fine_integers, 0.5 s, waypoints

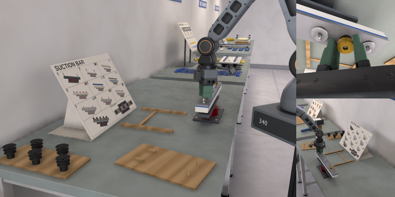R 258 -277 135, 0 0 -100, 28 96 0, 27. Base. Camera 927 612 416, -41 -87 -27, -91 42 0
25780,-27735,13522,4461,31082,-10,2722,0,0,0

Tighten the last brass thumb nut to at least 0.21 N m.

25864,-27736,13562,10388,29635,-12,3822,0,-7,-3
